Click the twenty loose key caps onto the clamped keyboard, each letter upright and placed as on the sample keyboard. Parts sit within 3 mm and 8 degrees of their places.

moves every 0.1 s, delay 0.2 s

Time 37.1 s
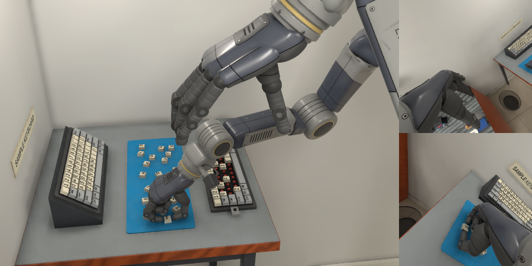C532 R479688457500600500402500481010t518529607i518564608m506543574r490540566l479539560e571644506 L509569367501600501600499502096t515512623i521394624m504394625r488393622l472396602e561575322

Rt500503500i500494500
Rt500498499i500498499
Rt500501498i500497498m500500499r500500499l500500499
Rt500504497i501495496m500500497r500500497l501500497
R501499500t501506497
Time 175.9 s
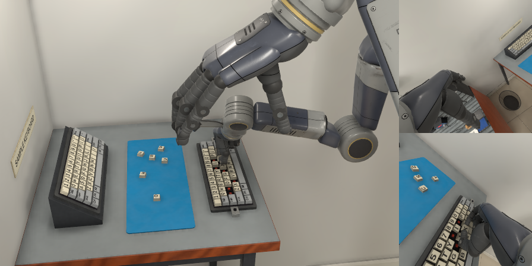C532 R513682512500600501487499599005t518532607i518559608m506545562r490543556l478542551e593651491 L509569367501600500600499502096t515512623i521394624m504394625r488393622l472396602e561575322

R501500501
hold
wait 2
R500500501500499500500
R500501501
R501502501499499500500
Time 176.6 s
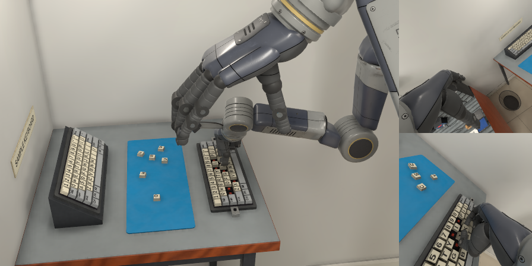C532 R513682512500600500487500599005t518532607i518559608m506545562r490543556l478542551e593651491 L509569367501600501600499502096t515512623i521394624m504394625r488393622l472396602e561575322

R501502501
hold
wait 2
R501500500t500503498i501496498
Rt501500500i500499500
Rt500498500i500502500
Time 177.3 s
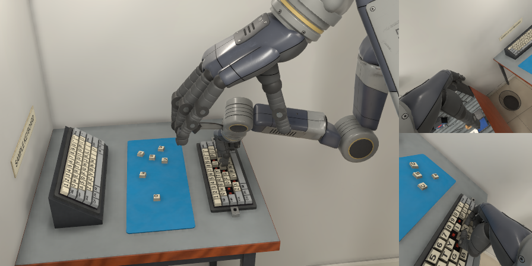C532 R513683512500600500486500599005t518532607i518559608m506545562r490543556l478542551e594651491 L509569367501600500600499502096t515512623i521394624m504394625r487393622l472396602e561575322

Rt500497500i500503500
Rt499495500i499505500
Rt499498500i499505500m500499503r500499502l500499501
Rm500499507r500496503l501498505
Rm500498507r500499505l500499503
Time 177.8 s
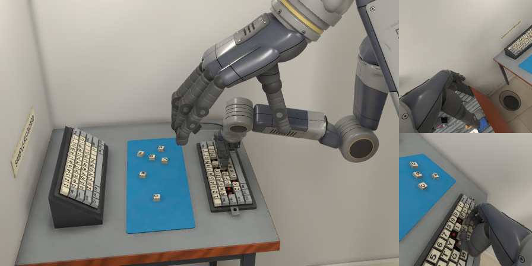C532 R513683512500600500486500599011t518528607i518563608m506545562r490543556l478542551e594651491 L509569367501600500600499502096t515512623i521394624m504394625r488393622l472396602e561575322

R501498500i500500499m500499507r500499504l501498504
R502495499498500500500m500500505r500500506l501498503
R503496494496500500500m500501504r500499505l501498503
R506499487494500500500r500500504l500500502
R506503486495500500500
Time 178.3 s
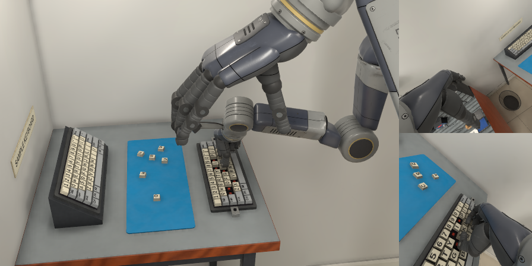C532 R514682511500600498486502599011t517528607i517565607m506543572r490540563l479539557e594651491 L509569367501600501600499502096t515512623i521394624m504394625r487393622l472396602e561575322

R504506493l500500501
R502507499l500500501
R501508500i500500501
R501508500499500499500
R501507500
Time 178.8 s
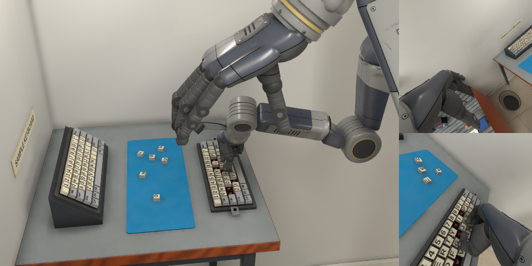C532 R515684507500600493486507599011t517528607i518564606m506544574r490540566l478539559e595651491 L509569367501600501600499502096t515512623i521394624m504394625r488393622l472396602e561575322

R501502500500500499500i499502503
R501494499501500499500i499502504
R498488500503500500500i499502504
R491485503505501501500i500501501
R480488507505503501500i500499499
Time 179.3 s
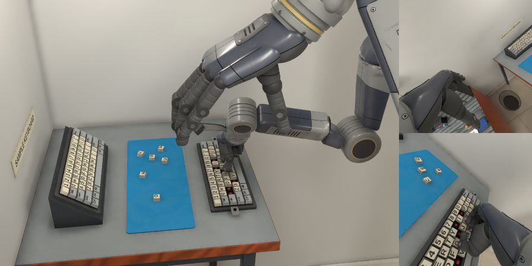C532 R515683506501600495486505599011t517529607i517566609m506544574r490540566l478539559e594651491 L509570367501600501600499502096t515512623i521394624m504394625r487393622l472396602e561575322

R465492511502505500500e459492508
R454495514500506500500
R450498516500506500500i500500499
R450499515500506500500
R451499515500506501500
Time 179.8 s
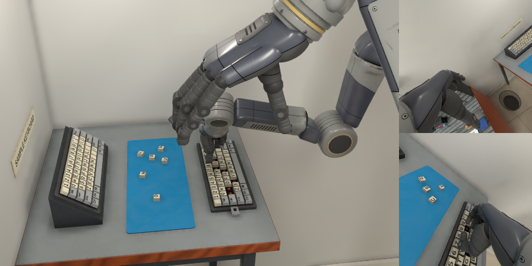C532 R497678511500600500494500600011t517528607i517565608m506544574r490540566l478539559e572646493 L509569367501600500600499502096t515512623i521394624m504394625r487393622l472396602e561575322

R453501515500506501500
R456504514500506501500
R462508512500505501500
R473515508500504501500
R485520505
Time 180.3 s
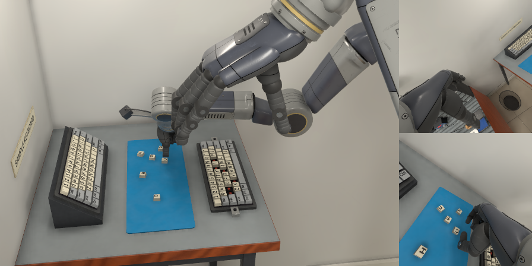C532 R471679519500600500506500600011t517528607i517565608m506544574r490540566l478539559e547629494 L509569367501600500600499502096t515512623i521394624m504394625r487393622l472396602e561575322

R495517502
R500510501
R502504500
R502501500
hold
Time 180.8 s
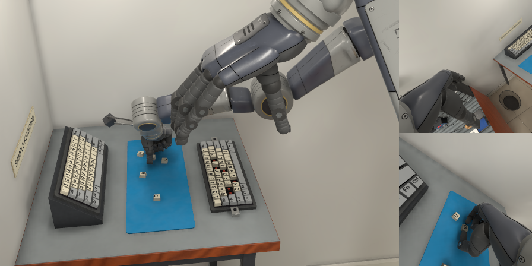C532 R465687520500600500508500600011t517528607i517565608m506544574r490540566l478539559e541622493 L509569367501600500600499502096t515512623i521394624m504394625r487393622l472396602e561575322

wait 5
R502499501
hold
hold
R503499501500498500500t500502499i500498500
R503498501500495500500t500505499i500495500
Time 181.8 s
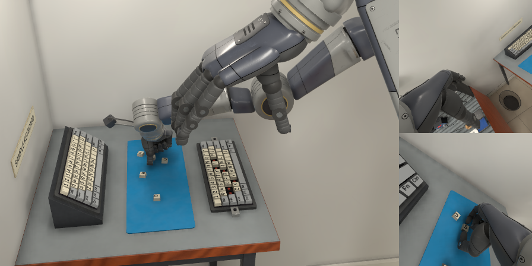C532 R465687520500600500508500600011t517528607i517565608m506544574r490540566l478539559e541622493 L509569367501600500600499502096t515512623i521394624m504394625r488393622l472396602e561575322

hold
R502499501i501495500
Rt500502500i501495500
Rt500500501i501495500
Rt500499500i500498499
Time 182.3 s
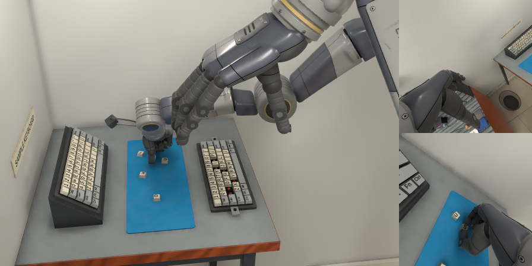C532 R465687521500600500504500600004t517533606i518561608m506544574r490540566l478539559e543625494 L509569367501600500600499502096t515512623i521394624m504394625r487393622l472396602e561575322

Rt500502498i500497497m500500498r500500498l501501499
R501496501t501505496i501496496m500500497r500500497l501501497
R502490500500499500500t501505497m500500497
R506484497500495500500t501506498i501493498m500500497r500500497
R511482494500491500500t500505498m500500497r500500497l500500498
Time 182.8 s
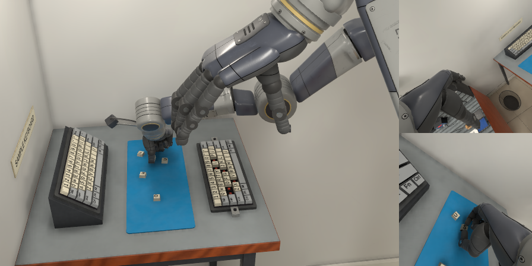C532 R465686521500600500503500600004t518533606i518560607m506544572r490541563l479540557e544625494 L509569367501600500600499502096t515512623i521394624m504394625r488393622l472396602e561575322

R519486488500484500500m500500497l500500498
R525491483500477500500t500506497m500500497r500500497l500501498
R529494479500472500500
R532495477500469500500i501494496m500500497r500501497l500501498
R536496474500466500500
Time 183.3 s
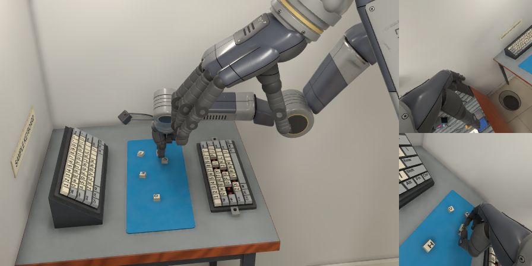C532 R474679515500600500474500597004t518533607i518559609m506544567r490540560l479540554e562641495 L509569367501600501600499502096t515512623i521394624m504394625r487393622l472396602e561575322

R536497474500465500500m500500497l500501498
R536498474499465500500m500501498r499501498l500501498
R536499474499465500500
R536500474500465500500
R536501474500466500500
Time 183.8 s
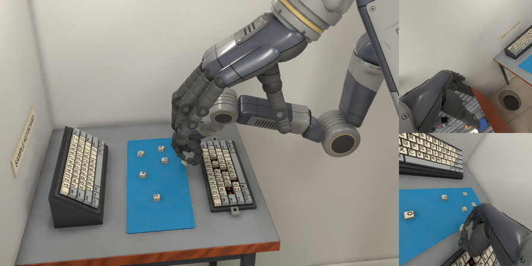C532 R493678501500600500421500562004t518533607i518559608m506544563r490542556l478542551e592651493 L509569367501600501600499502096t515512623i521394624m504394625r487393622l472396602e561575322

R536503475500466500500
R535505476500466500500
R530507479500470500500
R521510486500480500500
R511509492500489499500
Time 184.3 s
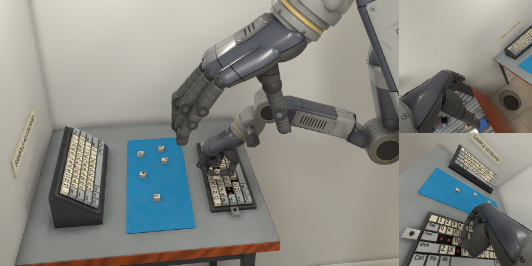C532 R513679487500600500400500502004t518533607i518559608m506545563r490542556l478542551e615650487 L509569367501600501600499502096t515512623i521394624m504394625r488393622l472396602e561575322

R505505498500495499500
hold
R501500501
hold
hold
